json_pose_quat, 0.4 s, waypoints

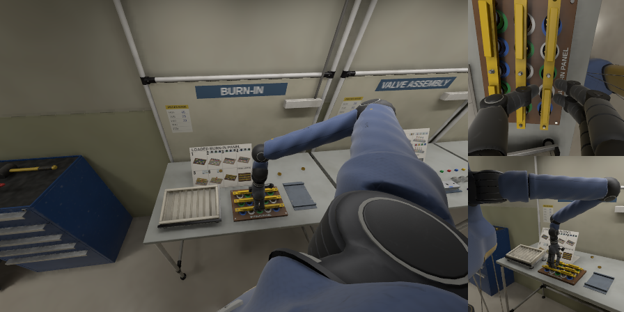R 471 -475 85, -2 -2 -100, -87 49 1, 26, tips 0 -24 176, 15 25 178, -15 24 177. Base. Camera 124 -60 888, 62 -45 -64, -59 -81 0
{"arm": {"position": [0.471, -0.475, 0.085], "rotation": [0.014, 0.507, -0.862, 0.004], "gripper": 0.026, "thumb": [0.000, -0.024, 0.176], "index": [0.015, 0.025, 0.178], "middle": [-0.015, 0.024, 0.177]}, "base": [0.000, 0.000, 0.000]}

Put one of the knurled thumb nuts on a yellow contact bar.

{"arm": {"position": [0.493, -0.546, 0.114], "rotation": [0.012, 0.516, -0.856, 0.003], "gripper": 0.037, "thumb": [0.000, -0.030, 0.177], "index": [0.015, 0.029, 0.178], "middle": [-0.015, 0.029, 0.178]}}
